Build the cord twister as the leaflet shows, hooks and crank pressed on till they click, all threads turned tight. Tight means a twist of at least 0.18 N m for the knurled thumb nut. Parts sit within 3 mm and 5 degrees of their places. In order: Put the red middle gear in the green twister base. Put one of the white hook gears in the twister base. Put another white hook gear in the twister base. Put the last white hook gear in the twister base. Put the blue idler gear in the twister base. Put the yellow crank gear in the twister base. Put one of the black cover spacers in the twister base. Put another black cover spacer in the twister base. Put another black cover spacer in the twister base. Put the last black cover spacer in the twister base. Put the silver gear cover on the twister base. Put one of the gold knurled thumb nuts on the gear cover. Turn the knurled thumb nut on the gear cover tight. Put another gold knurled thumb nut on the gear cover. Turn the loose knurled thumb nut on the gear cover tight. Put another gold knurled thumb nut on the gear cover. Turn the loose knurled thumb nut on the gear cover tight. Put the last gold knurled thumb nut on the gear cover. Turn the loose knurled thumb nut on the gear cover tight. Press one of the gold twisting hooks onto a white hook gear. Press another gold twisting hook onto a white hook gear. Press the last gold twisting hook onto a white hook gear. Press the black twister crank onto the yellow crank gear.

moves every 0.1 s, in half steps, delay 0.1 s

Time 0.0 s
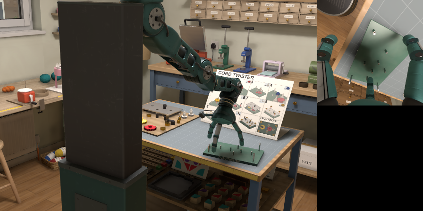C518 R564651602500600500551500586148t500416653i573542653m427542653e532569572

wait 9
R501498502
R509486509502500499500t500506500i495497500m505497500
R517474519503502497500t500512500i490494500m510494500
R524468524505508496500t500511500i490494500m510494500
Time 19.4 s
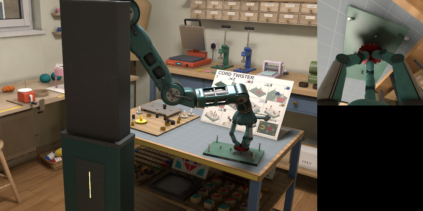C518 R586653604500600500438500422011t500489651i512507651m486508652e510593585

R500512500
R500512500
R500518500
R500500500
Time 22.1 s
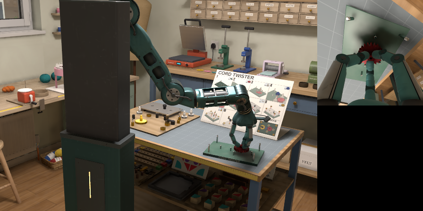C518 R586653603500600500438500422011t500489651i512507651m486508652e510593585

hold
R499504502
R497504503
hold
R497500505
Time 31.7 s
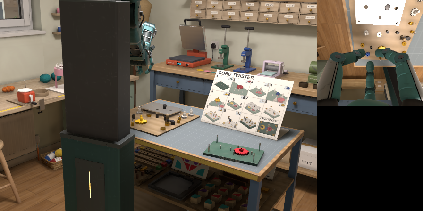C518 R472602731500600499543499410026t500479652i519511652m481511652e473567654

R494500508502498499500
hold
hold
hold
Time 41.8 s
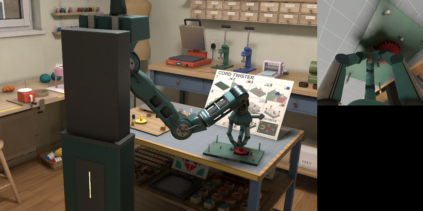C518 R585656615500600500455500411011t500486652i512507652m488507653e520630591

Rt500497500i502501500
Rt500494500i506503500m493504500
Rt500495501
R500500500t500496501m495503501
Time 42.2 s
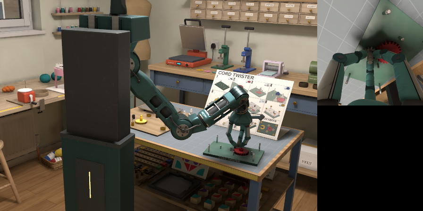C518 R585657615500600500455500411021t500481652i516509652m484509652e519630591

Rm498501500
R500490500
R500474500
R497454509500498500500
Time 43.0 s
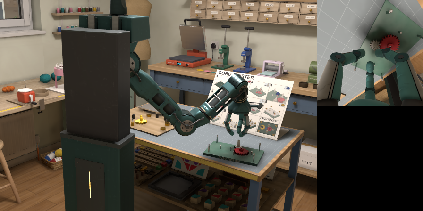C518 R582643623500600500457500410027t500479653i519511652m481511652e523626597

R463486599501490502500
R465490598500490500500
R465492598500490500500
R463492599500490500500
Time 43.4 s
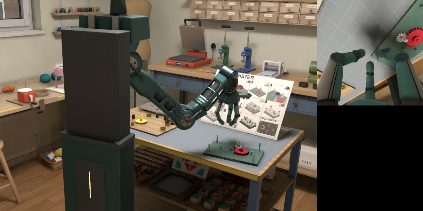C518 R574640645500600500464499407027t500479653i519511652m481511652e521624609

R463490597500490500500
R465488597502492499500
R465488598502492499500
R465488598500492500500
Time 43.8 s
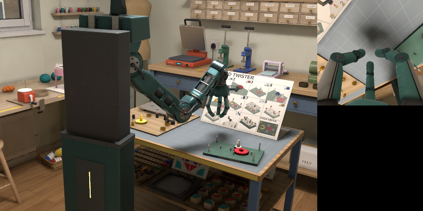C518 R566638666500600500471500404027t500479653i519511652m481511652e518620621

R463490599500494500500
R463490599502494499500
R465488597502494499500
R465488597
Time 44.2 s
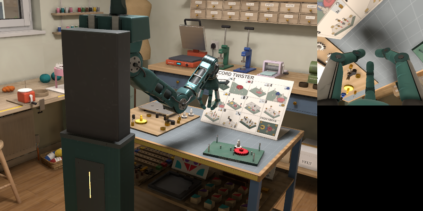C518 R558635688500600499476499403027t500479653i519511652m481511652e514613634

R465490597502496499500
R463492599
R463494599502498499500
R465494592
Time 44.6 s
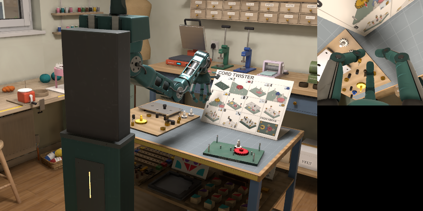C518 R550634707499600499478499402027t500479653i519511652m481511652e511605643

R471496582
R478498565
R486498544
R492498523
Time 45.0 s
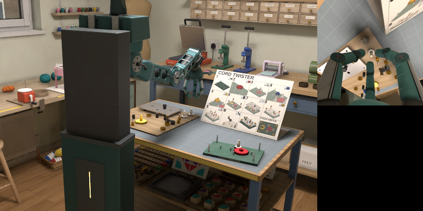C518 R543633726499600499479499402027t500479653i519511652m481511652e507587654

hold
R501500502
R502500499500498500500
hold
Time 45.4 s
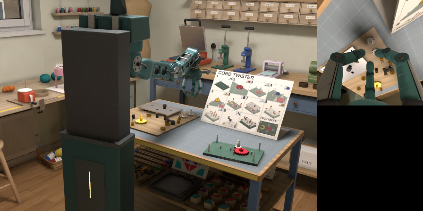C518 R542633728500600500479500402027t500479653i519511652m481511652e506586654

hold
R500504500
R500518500e500520500
R500534500e498538501
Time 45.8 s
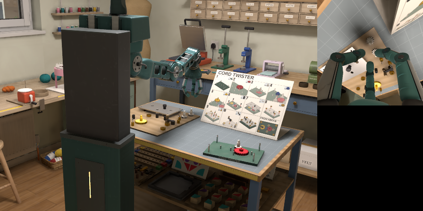C518 R543633728500600500479500402027t500479653i519511652m481511652e507588654

R500546500e498548501
R501548502e498546501
R500546500e498546501
R500536500e500542500
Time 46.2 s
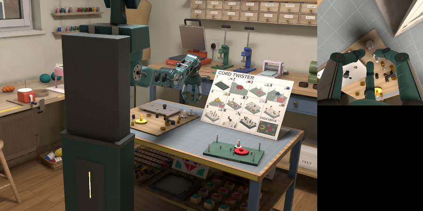C518 R543644728500600500479500402027t500479653i519511652m481511652e507598654

R500520500
R500506500
hold
hold
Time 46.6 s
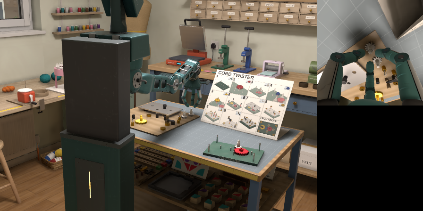C518 R543647728500600500479500402027t500479653i519511652m481511652e507601655

hold
hold
R500514500t500505500i497498500m504498500
R500528500499496498500
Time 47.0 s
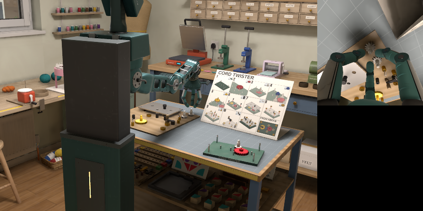C518 R543649728500600500479500402026t500479653i518511652m481511652e507601654

R500536500t500505500m504498500
R500536500500496500500t500505500i497498500m504498500
R502528499t500505500i497498500m504498500
R502516499t500505500i497498500m504498500
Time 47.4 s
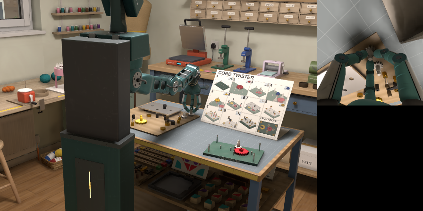C518 R543656728500600500482500402014t500486653i515508652m486508652e506603654

R500508500t500505500i496498500m504498500
Rt500501500i500500501m501500500
Rt500505497i494497497m506496496
Rt500509494i488493492m513493492
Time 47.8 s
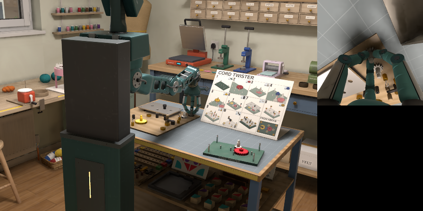C518 R543657728500600500482500402011t500489653i514508653m488507653e506603654

Rt500512493i483491490m516491490
hold
R500496500
R500486500e499494498
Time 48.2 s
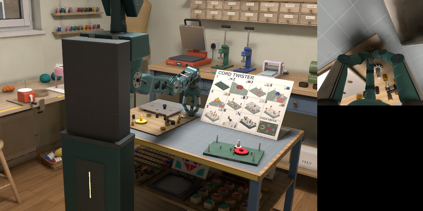C518 R543657728500600500482500402008t500490651i512507652m489507652e506603654

R500474500e499482498
R500462500e499470498
R499460498e499468498
R500460500e499466498
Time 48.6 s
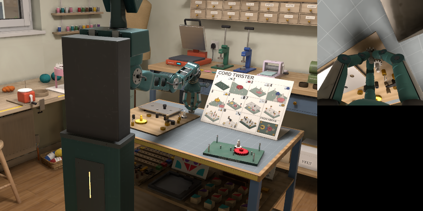C518 R543649728500600500482500402008t500490651i512507652m489507652e506598654

R500468500e499468498
R500470500e499470498
R500470500e499470498
R500472500e499470498
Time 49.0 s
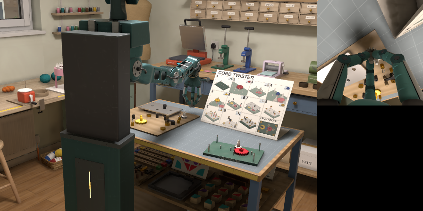C518 R543642728500600500482500402008t500490651i512507652m489507652e506591654

R500470500e499470498
R500470500e498470499
R500468500e499470498
R500470500e499470498
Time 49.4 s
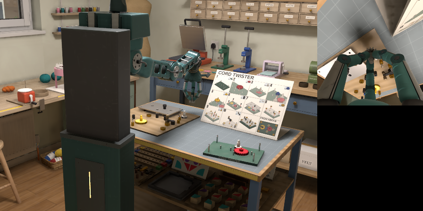C518 R543636728500600500482500402008t500490651i512507652m489507652e506586654

R500470500e499470498
R500472500e498470499
R500468500e499470498
R500470500e498470499
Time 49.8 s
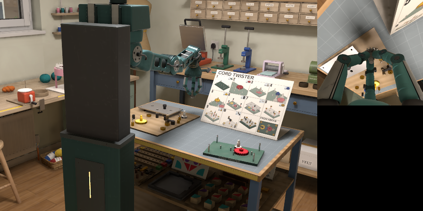C518 R543629728500600500482500402008t500490651i512507652m489507652e506577654

R500470500e499470498
R500472500e499470498
R500472500e498470499
R500472500t500510495i484492491m516492491e499470498
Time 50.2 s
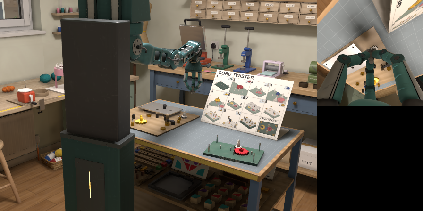C518 R543622728500600500482500402008t500490651i512507652m489507652e506571654

R500478500i484492491m516492491e499472498
Ri484492491m516492491e498482499
R500498500i484492491m516493491
Ri484492490m516493491
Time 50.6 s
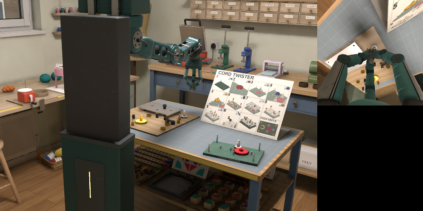C518 R543620728500600500482500402008t500490652i512507652m489506652e506566654

Ri484492490m516493491
Ri484492490m516493491
R501498498i484492491m516493491
R507498483502500499500i484492491m516493491
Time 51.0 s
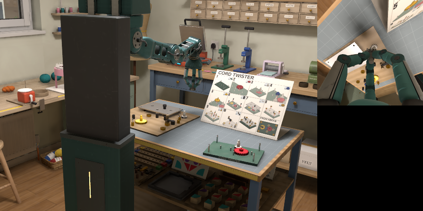C518 R543620728500600500482500402008t500490652i512507651m489507652e506567654

R514500462i484492491m516493491
R524504436i484492491m516493491
R533506417i484492491m516493491
R538510407i484492491m516493491
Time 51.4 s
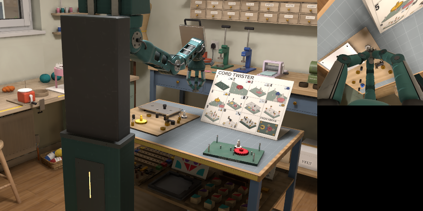C518 R548620715500600501482501402008t500490652i512507652m489506652e508582645

R541512402i484492490m516493491
R540514400i484492490m516493491
R539516402498502501500i484492490m516493491
R539518402i484492491m516493491
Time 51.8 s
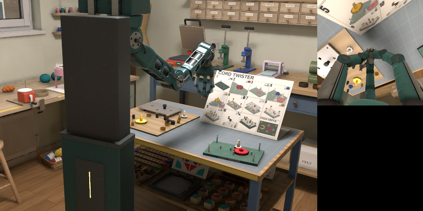C518 R557624693501600501482501402008t500490652i512507651m489507652e512594632

R539522402498504501500i484493491m516493491
R539522402i484493491m516493491
R539522402501504502500i484493491m516493491
R539524402501506502500i484493490m516493491
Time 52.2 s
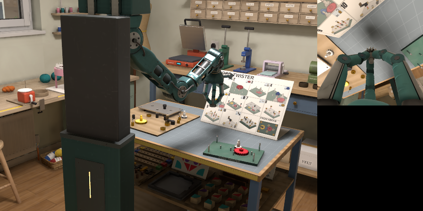C518 R566628672500600501479501402008t500490652i512507651m489507652e515602619

R540526404498506501500i484493490m516493491
R540524404498506501500i484493490m516493491
R539522402500508500500i484493491m516493491
R539524402498508501500i484493491m516493491
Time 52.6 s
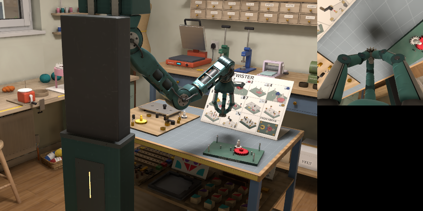C518 R575634650500600501474501403008t500490652i512507651m489507652e517606607

R539522402498508501500i484493491m516493491
R539522402500508500500i484493491m516493491
R539520402499508498500i484493491m516493491
R541516402498508499500i484493491m516493491
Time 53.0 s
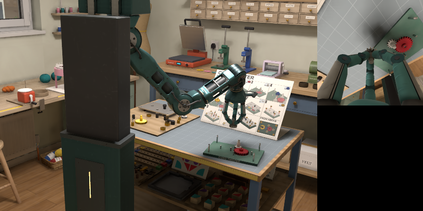C518 R584639629500600501468501405008t500490652i512507651m489506652e519607597

R540514400498508501500i484493491m516493491
R539514402500508500500i484493491m516493491
R538518405500506500500i484493491m516493491
R532528419498504501500i484493491m516493491
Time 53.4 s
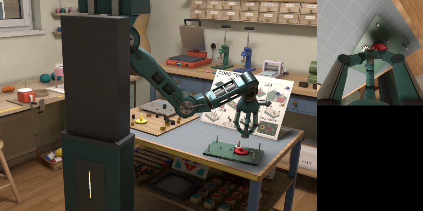C518 R592642610500600501463501407008t500490652i512507651m489506652e523606589

R524536440499504498500i484493491m516493491
R513536469i484493491m516493491
R503532491i484493491m516493491
R500518500498500501500i484493491m517493491
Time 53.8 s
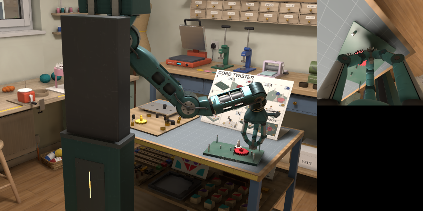C518 R596650599500600501461501408008t500490652i512507651m489506652e524604582

Ri483493491m517493491
Ri483493491m517493491
R498500501i483493491m517493491
Ri483493490m517493490
R499502504500492500500i483493490m517494490
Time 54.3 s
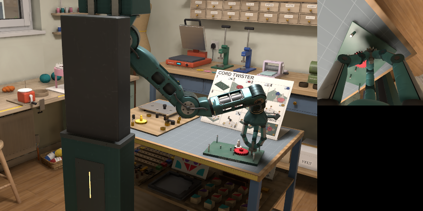C518 R596651599500600500461500408008t500490652i512507651m489506652e524604583

R498506507498484501500i483493490m517494490
R499508504498488501500i483493490m517494490
R501510502i483493490m516494490
R500510500i483493490m516494490
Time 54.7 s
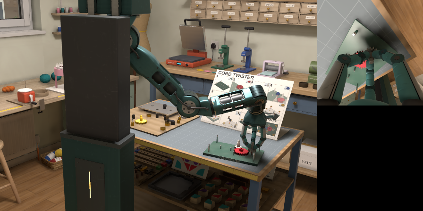C518 R596652600500600499468499405008t500490652i512507651m489506652e525604583

R499510498i483493490m517494491
R499510498i483493490m517494491
R500512500i483493490m517494491
R500512500i483493490m517494491
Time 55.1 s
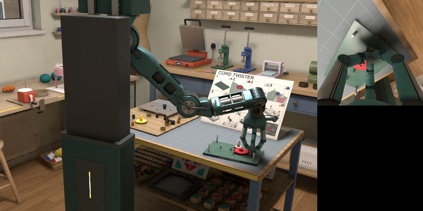C518 R596654600500600499468499405008t500490652i512507651m489506651e525604583

R500512500i483493490m517494491
R500508500i483493490m517494491
Ri483493490m517494491
Ri483493490m517494491
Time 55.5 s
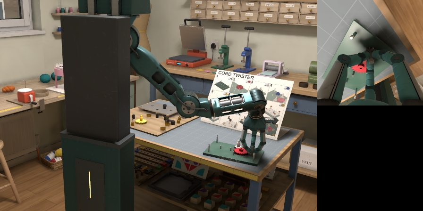C518 R596656600500600499468499405008t500490652i512507651m489506651e525604583

Ri483493490m517494491
Rt500509495i483493490m517494491
Rt500505498i491497496m509497496
Rt500501500i499500500m501500500
Rt500499500i501500500m499500500
Rt500498500i501501500m499501500
Rt500498499i501501499m498501499
Rt500497500i502501500m498501500
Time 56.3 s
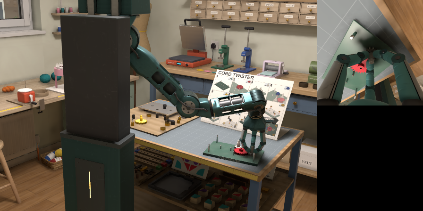C518 R596657600500600499468499405013t500488652i514508652m487508652e525604583

Rt500491500i506504500m494504500
hold
Ri503502501m496502501
hold
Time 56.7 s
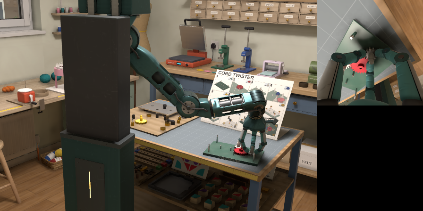C518 R596657600500600499468499405027t500479652i519511652m481511652e525604583

R500490500
R500472500502500499500t500499501
R495452510
R485436527
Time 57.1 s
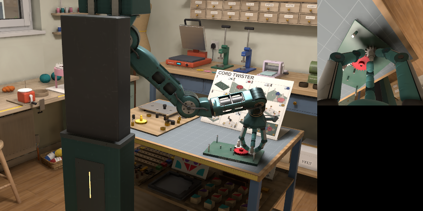C518 R596652600500600500468500405027t500478652i519511653m481511653e525604583

R472442552500498500500
R458462576
R450482590501496502500
R450492597
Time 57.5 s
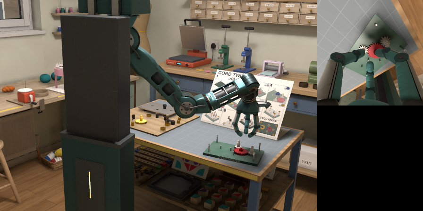C518 R587642615500600500470500405028t500478653i519511653m481511653e521607590

R450498597500496500500
R450500595500496500500
R450500595502496499500
R450500597502494499500
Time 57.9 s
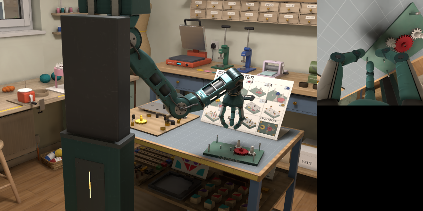C518 R576641637500600500473500404028t500478653i519511653m481511653e514611600

R450500597
R451500594501496502500
R451500594500494500500
R450498597
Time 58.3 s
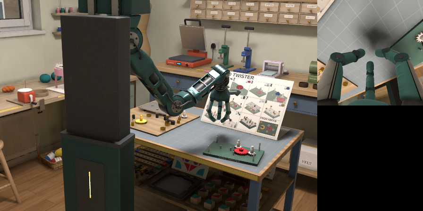C518 R565641658500600500477500403028t500478653i519511653m481511653e509611609

R450498595500496500500
R450498595
R450500595502498499500
R450500595502498499500
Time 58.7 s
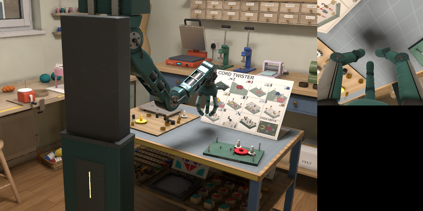C518 R553641679500600500479500402028t500478653i519511653m481511653e505609620

R451500594
R452500596
R450500597
R450502595
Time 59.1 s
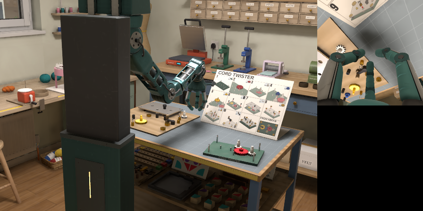C518 R542641700500600500479500402028t500478653i519511653m481511653e501603632

R454508587
R459516577
R469522557
R483524532502502499500
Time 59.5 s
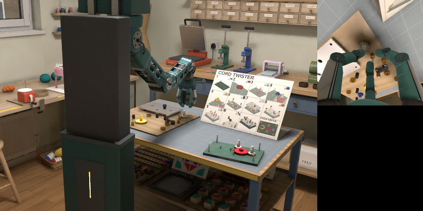C518 R533645717500600500479500402028t500478653i519511653m481511653e498595642

R493520512
hold
R500502500
hold
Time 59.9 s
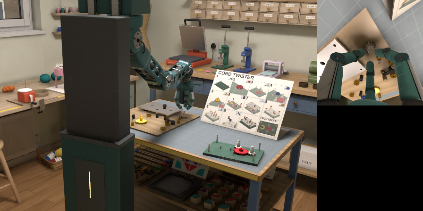C518 R532647718500600500478500402028t500478653i519511653m481511653e497594643

hold
R502514499t500506500i496497500m505497500
R504530499
R503536497t500506500i495497500m505497500
R502534499t500506500i495497500m505497500
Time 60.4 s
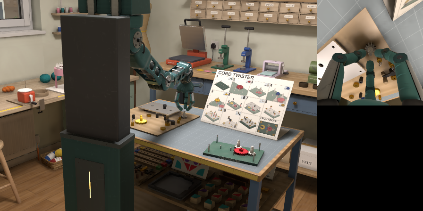C518 R532651718500600500478500402020t500482653i517510653m484509653e497594643

R500528500t500506500i495497500m505497500
R500516500t500506500i495497500m505497500
R500508500t500502499i498499499m503499499
Rt500506497i492495495m509495495
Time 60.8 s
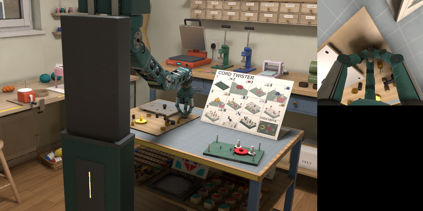C518 R533656718500600501478501402011t500488654i513507654m488507654e498594643

Rt500510494i485492491m515492491
Rt500513493i482490489m518490489
R498498501
R498482499
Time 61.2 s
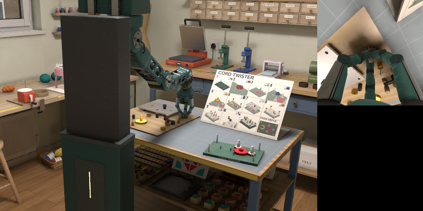C518 R533657718500600500478500402008t500489652i512507652m489506653e497594643

R501462498
R506442486m517491489
R513432467
R523448439
